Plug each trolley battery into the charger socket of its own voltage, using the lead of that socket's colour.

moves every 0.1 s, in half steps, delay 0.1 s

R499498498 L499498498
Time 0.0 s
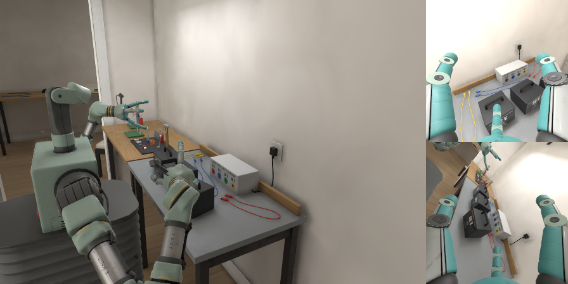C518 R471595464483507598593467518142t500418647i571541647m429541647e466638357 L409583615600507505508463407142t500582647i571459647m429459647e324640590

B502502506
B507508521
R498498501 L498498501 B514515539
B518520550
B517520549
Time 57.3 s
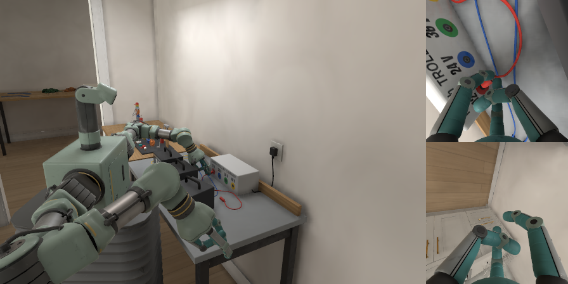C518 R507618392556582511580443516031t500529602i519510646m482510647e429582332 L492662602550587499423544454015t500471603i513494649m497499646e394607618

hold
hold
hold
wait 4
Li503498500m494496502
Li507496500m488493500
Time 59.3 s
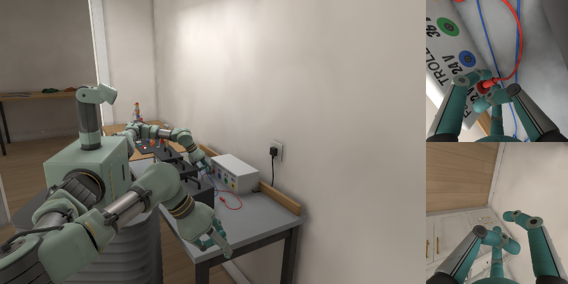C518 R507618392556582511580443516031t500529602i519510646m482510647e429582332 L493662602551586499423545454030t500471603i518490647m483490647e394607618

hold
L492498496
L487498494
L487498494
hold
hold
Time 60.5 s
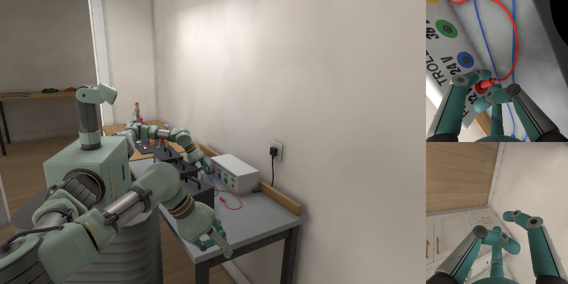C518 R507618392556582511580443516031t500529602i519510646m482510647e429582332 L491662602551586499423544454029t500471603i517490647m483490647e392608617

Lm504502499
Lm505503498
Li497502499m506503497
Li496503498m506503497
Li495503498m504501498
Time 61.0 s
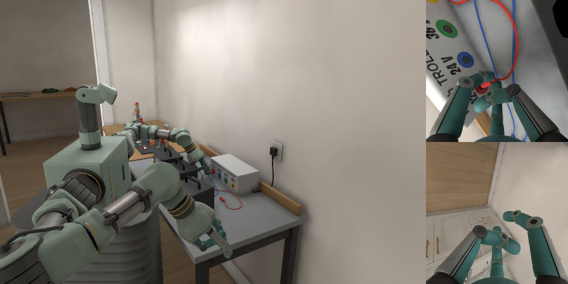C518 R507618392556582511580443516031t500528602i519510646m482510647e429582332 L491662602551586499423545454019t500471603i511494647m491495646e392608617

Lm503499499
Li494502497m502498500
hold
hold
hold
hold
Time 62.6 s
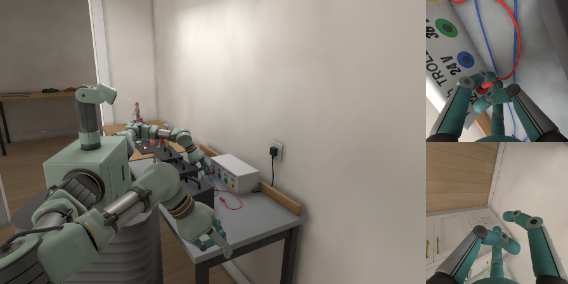C518 R506618392556582511580443516031t500529602i519510646m482510647e429582332 L492662602550586499423544454018t500471603i511494647m490497645e393607618

Li501496501m497483503
Li493504498m503487503
Li486511495m507489503
Li484514493m511492501
Li483515490m513493500
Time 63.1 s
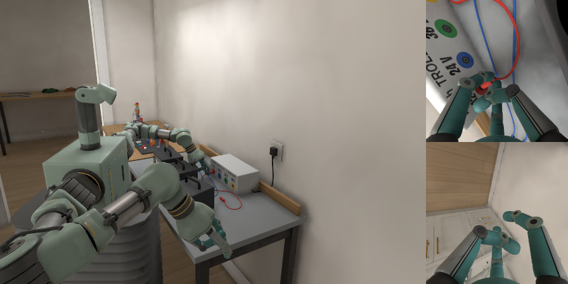C518 R506618392556582511580443516031t500528602i519510646m482510647e429582332 L491662602550587499423544454017t500471603i511493649m492496647e393607618

Li481514488m515493497
Lm517493493
Lm514489493
Li484506490m509485495
hold
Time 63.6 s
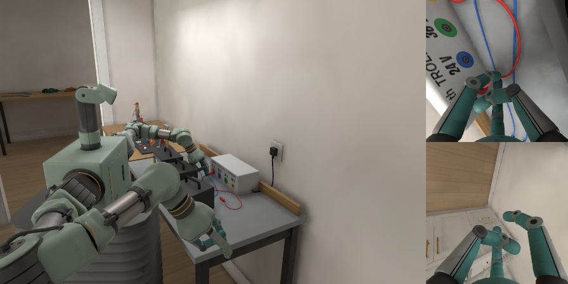C518 R506618392556582511580443516031t500529602i519510646m482510647e429582332 L491662602550587499423544453012t500471603i505506645m494498647e393607618

Lm501499498
Lm503499497
Lm506499496
Lm511496496
Lm516494496
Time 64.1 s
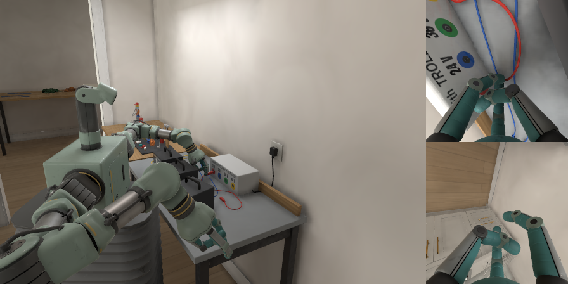C518 R507618392556582511580443516031t500529602i519510646m482510647e429582332 L492662602550586499423544454015t500471603i500508642m490499645e394607618

Lm520492495
hold
L503490501
L502482499
L502476499
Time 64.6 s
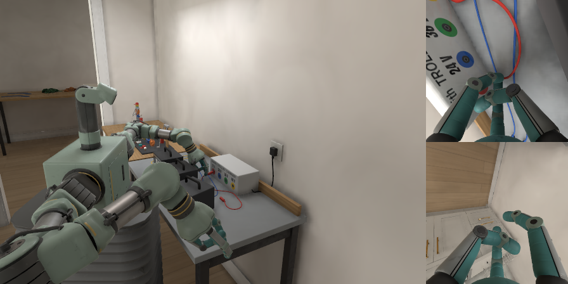C518 R506618392556582511580443516031t500528602i519510646m482510647e429582332 L492662602550587499423544454013t500471603i503507643m493499647e393607618

L502474499
L502478499m502498499
Lm503496497
Lm505494496
Lm510491494
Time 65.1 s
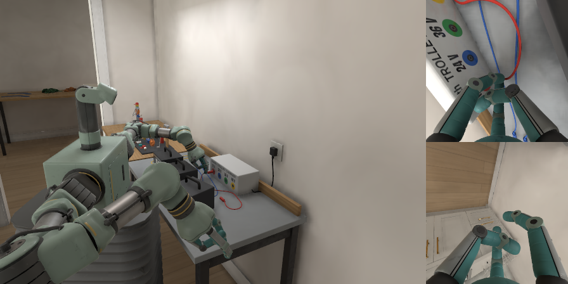C518 R507618392556582511580443516031t500528602i519510646m482510647e429582332 L492659602550587499423544454015t500471603i501507642m490499646e393607618

Lm515490493
Lm521489492
Lm525492492
L499496498500500500500m525492493
Lm525491494
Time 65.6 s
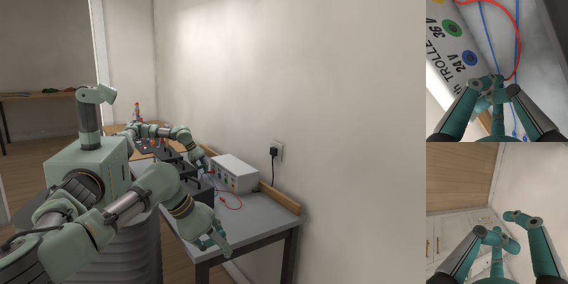C518 R506618393556582511580443516031t500529602i519510646m482510647e429582332 L491659602550587499423544453014t500471603i501506642m491498646e393607618

Lm526492492
L502496499m526493489
Lm525493486
Lm519490490
L502492499m515486492
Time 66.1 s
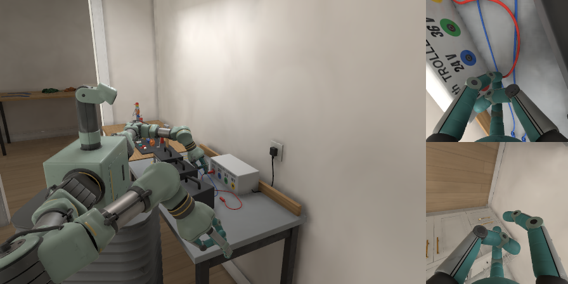C518 R506618393556582511580443516031t500529602i519510646m482510647e429582332 L491659602549587499423543453011t500471603i505505645m495497648e393607618

L499490498m511484493
L500486500m510483494
L498484501m511484493
L498486501m505496496
Lm494511502
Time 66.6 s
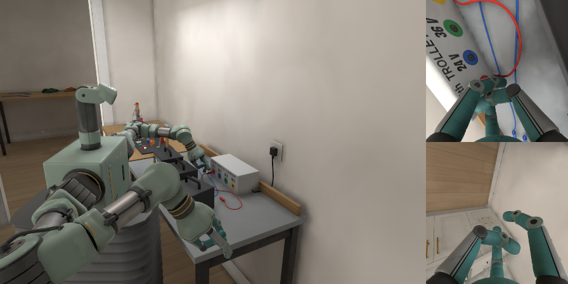C518 R507618392556582511580443516031t500528602i519510646m482510647e429582332 L491658602550587499423544454023t500471603i493508638m504481641e393607618

Lm492514504
Lm493511504
hold
hold
hold
Li517486510m487494501
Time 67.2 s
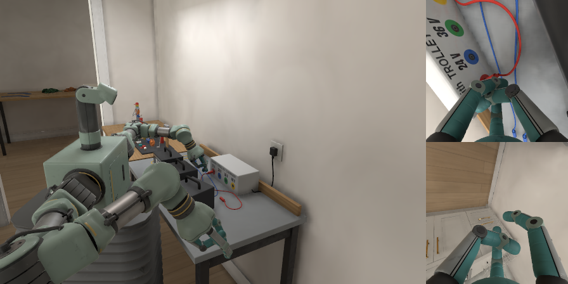C518 R507618392556582511580443516031t500529602i519510646m482510647e429582332 L491657602550587499423544454016t500471603i492509637m495496645e393607618

Li513489506
Li513489505
Li514490504
Li515491504
hold
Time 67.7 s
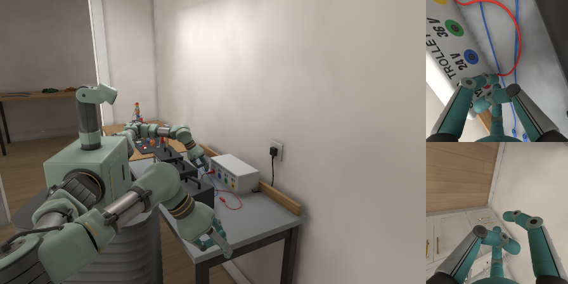C518 R507618392556582511580443516031t500529602i519510646m482510647e429582332 L491657602550587499423544454021t500471603i506497643m483490646e392607618

hold
hold
hold
L499498498503498503500
L501500496506494506500
L502502495509490514500
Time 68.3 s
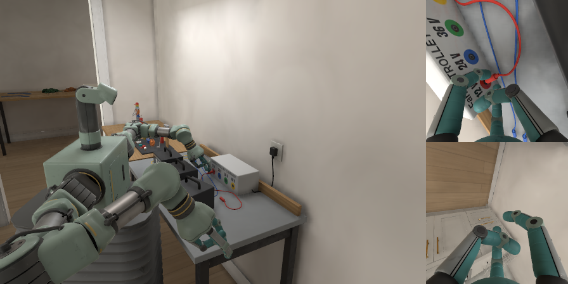C518 R507618392556582511580443516031t500529602i519510646m482510647e429582332 L491657602550587499423544453031t500471603i518490647m482490646e393607618

L504504492513486519500
L504506494513486519500
L502508495512488515500
L501512496508492510500
L499514496
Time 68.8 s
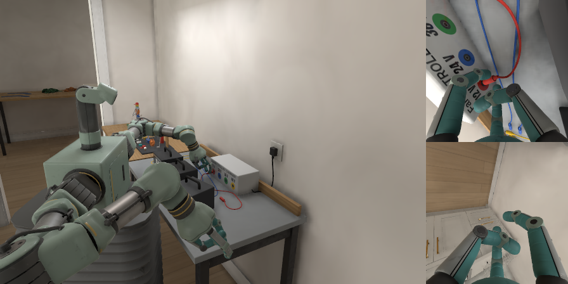C518 R507618392556582511580443516031t500528602i519510646m482510647e429582332 L491659601540591509422539451031t500471603i518490647m482490646e401604618

L497512499
hold
hold
hold
hold
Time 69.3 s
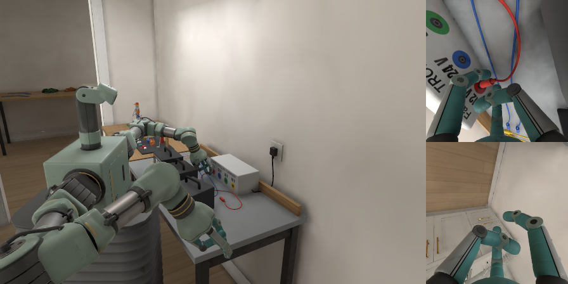C518 R507618392556582511580443516031t500529602i519510646m482510647e429582332 L491661601538592511422538450031t500471603i518490647m482490646e403603618

hold
L498498501
L498500501
hold
hold
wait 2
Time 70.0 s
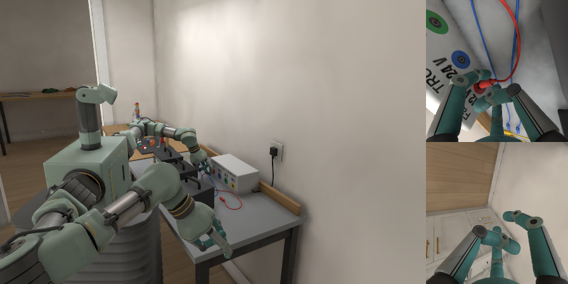C518 R507618392556582511580443516031t500529602i519510646m482510647e429582332 L491662601538592511422538450031t500471603i518490647m482490646e403603618

hold
Li492504500m508504500
hold
Lm507504500
hold
Li497502500m503502500
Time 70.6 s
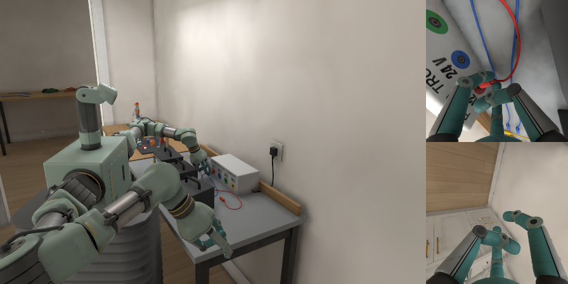C518 R507618392556582511580443516031t500529602i519510646m482510647e429582332 L491662601538592511422538450021t500471603i512493647m488493647e403603618

Li496502499m504502499
Li495503499m505502499
Li495503498m505501498
Li495503497m505500498
Li495502496m504499497
hold
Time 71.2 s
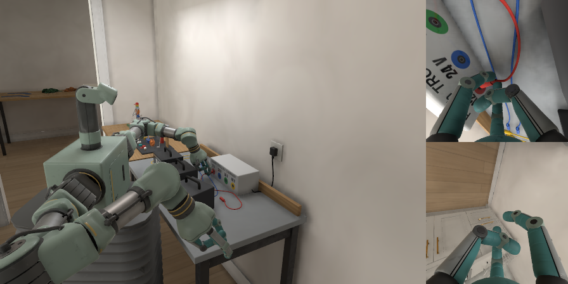C518 R507618392556582511580443516031t500529602i519510646m482510647e429582332 L491662601538592511422538450018t500471603i510495647m490495647e403603618

hold
hold
hold
L496496501
L498494505
L496492508
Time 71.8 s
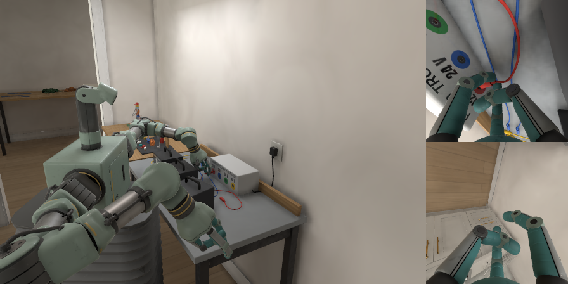C518 R507618392556582511580443516031t500529602i519510646m482510647e429582332 L491662601538592511422538450018t500471603i510495646m490495646e403603618

L496492508
L500492506
L502494506
hold
L503496503
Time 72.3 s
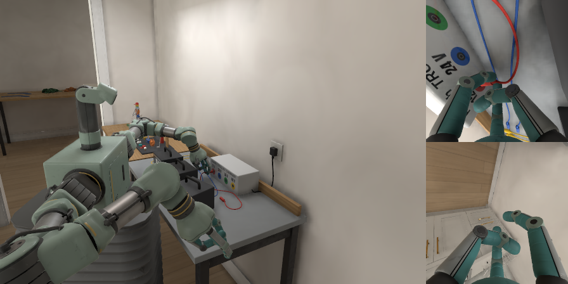C518 R506618392556582511580443516031t500528602i519510646m482510647e429582332 L491661603538592511422538450017t500471603i510496645m490495646e402603618

hold
hold
hold
hold
Li494499501m507501500
Li490499501m511501500
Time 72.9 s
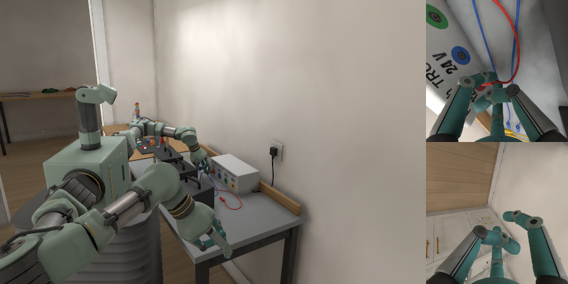C518 R506618392556582511580443516031t500528602i519510646m482510647e429582332 L491661603538592511422538450017t500471603i510497645m490496645e402603618

Li487498500m515501499
Li483497497m519500496
Li480496492m522500491
Li479494490m522497489
hold
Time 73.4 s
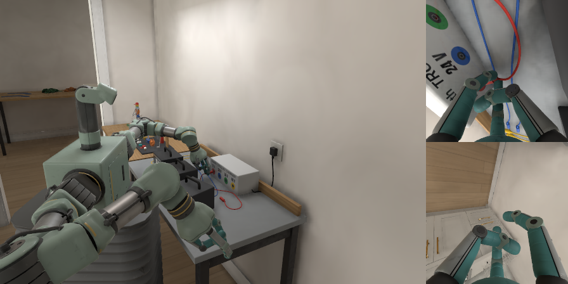C518 R506618392556582511580443516031t500529602i519510646m482510647e429582332 L491661603538592511422538450015t500471603i509498650m492498650e402603618

hold
hold
hold
L508494506
L512492509
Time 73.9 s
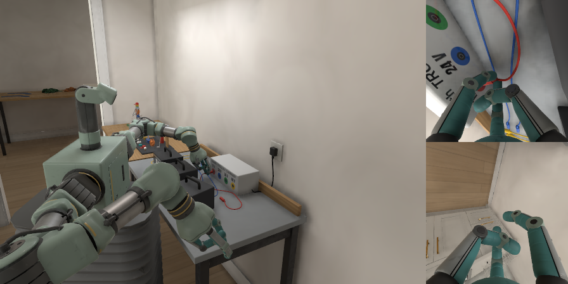C518 R506618392556582511580443516031t500529602i519510646m482510647e429582332 L491661603537592511422538450016t500471603i509497649m492497649e402603618

L512492509
Li495500495m504500495
L509494507i494498495m502497497
Li492495495m502493497
Li487493493m507491495
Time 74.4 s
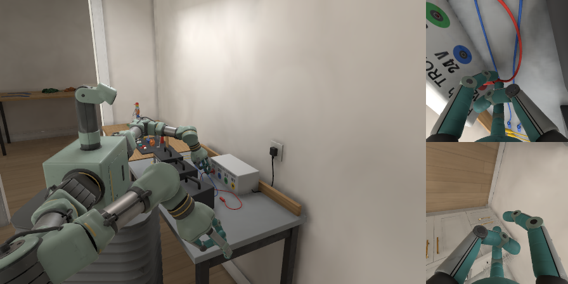C518 R507618392556582511580443516031t500528602i519510646m482510647e429582332 L492660604537592511422537450016t500471603i509500645m490499646e403603618

Li485491493m512490494
Li483489495m518489494
hold
Li500498504m507502502
Li500499504m512505499
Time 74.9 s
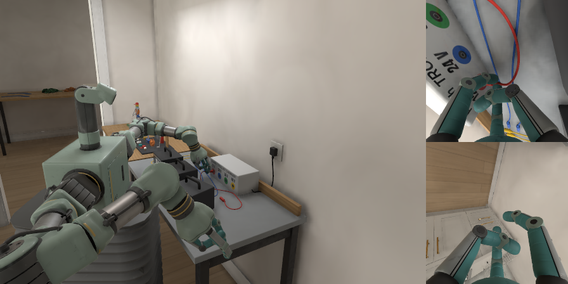C518 R506618392556582511580443516031t500528602i519510646m482510647e429582332 L491660603537592511422537450015t500471603i505497644m490494645e403603618

L513498506i499499504m513505499
L515500505i495494503m518502496
L515498505i490490499m520497493
L515496507i484485495m520492490
L513496508
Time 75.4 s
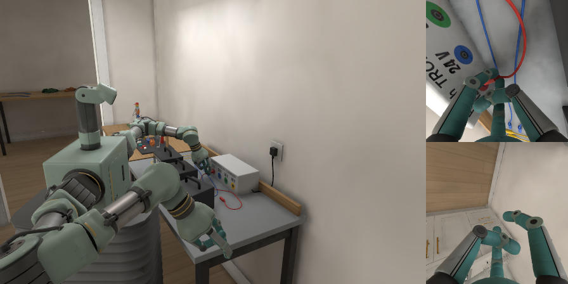C518 R506618392556582511580443516031t500529602i519510646m482510647e429582332 L493661604537592511422537450016t500471603i513501650m495503648e404602618

hold
Li490495495m499493499
Li484492493m498488499
Li480488491m498483499
Li479490490m502478499
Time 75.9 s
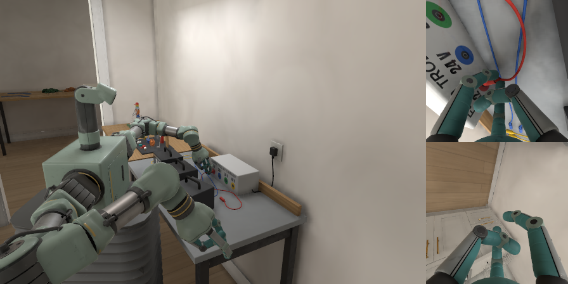C518 R506618392556582511580443516031t500529602i519510646m482510647e429582332 L494661604537592511422537450016t500471603i509501645m490501644e405602618

Li479490491m508480500
L507494508501500497500i480489493m514484501
hold
L514494514
L519494517
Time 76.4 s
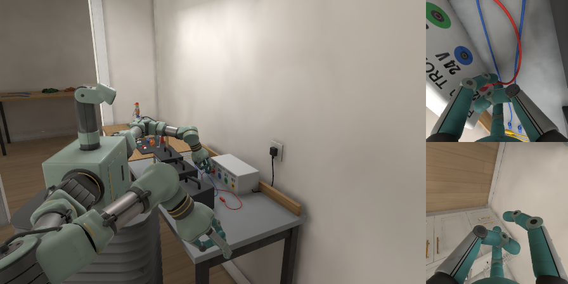C518 R506618392556582511580443516031t500528602i519510646m482510647e429582332 L493661603537592510422537449016t500471603i506497645m488496647e405602618

L521494518
L524494519i499500500m509501497
Li499498500m515501495
Li497494501m520498494
Li492485501m522490494
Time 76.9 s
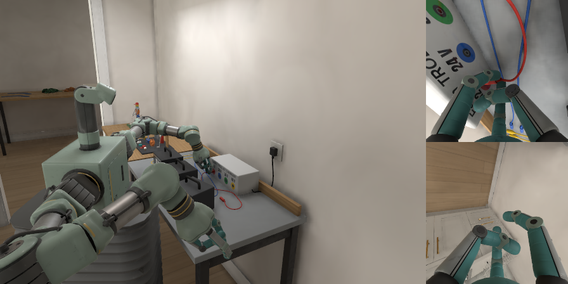C518 R506618392556582511580443516031t500529602i519510646m482510647e429582332 L495661605537592510422537449017t500471603i510505645m491505645e406602618

Li490482501m520488494
Lm517487495
hold
L516496509
L522494514
L524494515
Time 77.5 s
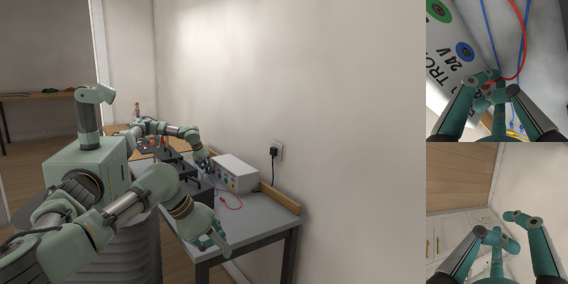C518 R506618392556582511580443516031t500529602i519510646m482510647e430582332 L494661605536593510422536449017t500471603i511504646m493504645e406602618

L524494515
hold
hold
hold
L529494515
L532494518
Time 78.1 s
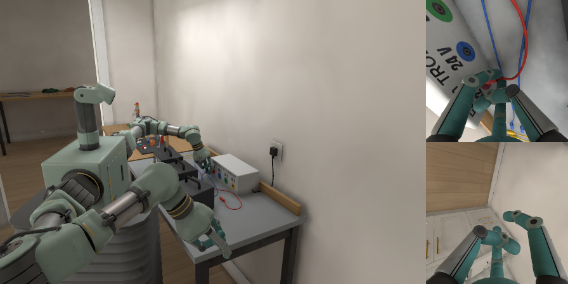C518 R506618392556582511580443516031t500529602i519510646m482510647e429582332 L495660605536593510421536449018t500471603i511506645m492506645e407602618

L534494520
hold
Li493484501m503484502
Li493480502m502477503
Li494479503m499475504
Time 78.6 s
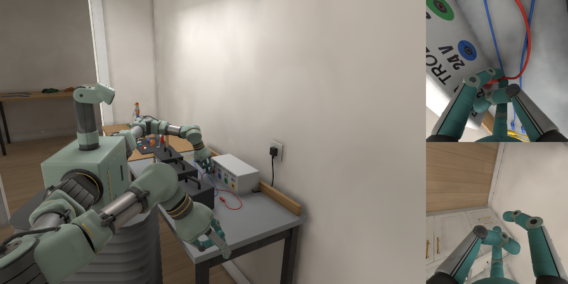C518 R506618392556582511580443516031t500528602i519510646m482510647e429582332 L496660606536593510421535449022t500471603i511510643m492510643e408601618

Li498477505m496474505
Li500476507m494473507
L526494519t500500499i503474508m501476503
L526494519
Lt500498495
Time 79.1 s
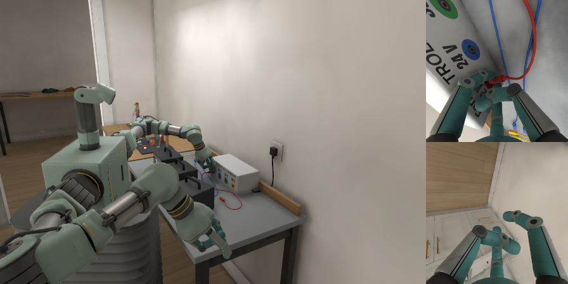C518 R506618392556582511580443516031t500529602i519510646m482510647e429582332 L497660606538592511422537449021t500474603i513494649m486492647e408601618

Lt500499489
hold
Lt500498488
Lt500500492
Lt500499506
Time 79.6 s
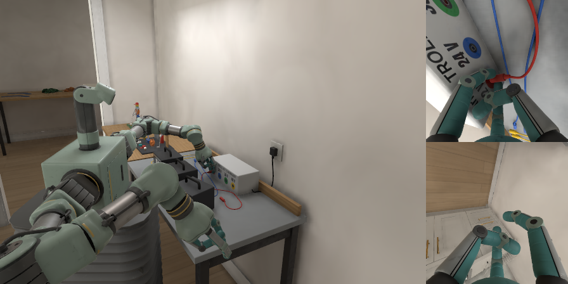C518 R506618392556582511580443516031t500529602i519510646m482510647e430582332 L498660607537592511423538449021t500473592i515498649m487496647e409601618

hold
L514498510
L509498507t500502512
L501496504t500505513
L496496501t500508512
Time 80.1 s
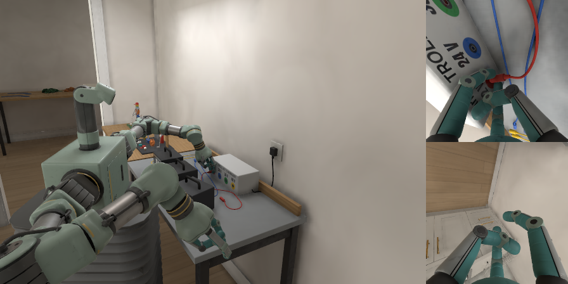C518 R506618392556582511580443516031t500529602i519510646m482510647e429582332 L498660607538592511423538449021t500472594i514497649m487495647e408601618

L493496498t500507505
L490494495t500498500
Lt500494497i498495500
hold
Lt500496498i495501498m502494500
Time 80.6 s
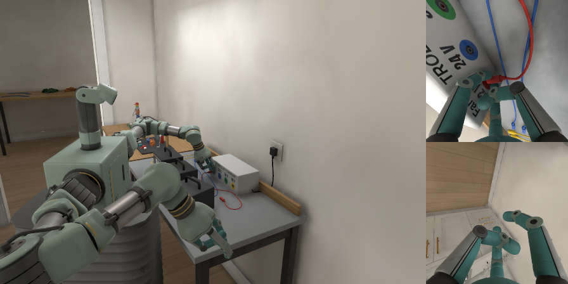C518 R507618392556582511580443516031t500528602i519510646m482510647e429582332 L496660606538592511422538449025t500476604i515488650m488486649e406602618

L498494501i494503498m504498500
Li493504497m506500499
Lm507501498
Li493503497m506502498
Li492503497m506502499
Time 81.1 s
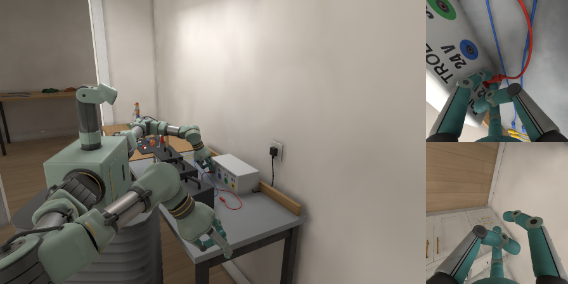C518 R507618392556582511580443516031t500529602i519510646m482510647e429582332 L496660606538592511422538450026t500472602i514489650m489487649e406602618

L495498498m506502499
L492498496m507503498
L492498494i492504497
L490498495m508504497
L490498495i491505496
hold
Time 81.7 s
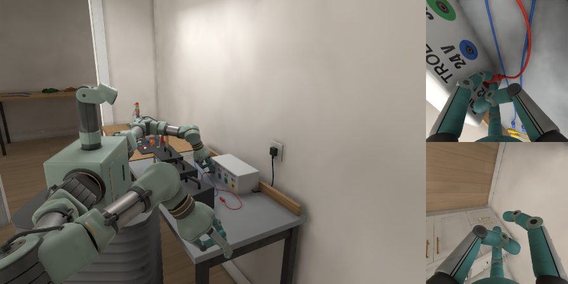C518 R507618392556582511580443516031t500529602i519510646m482510647e429582332 L496660606538592511422538450026t500472602i513489650m490486650e405602618

hold
hold
hold
hold
Li503499500m497499500
Li504498500m496498500
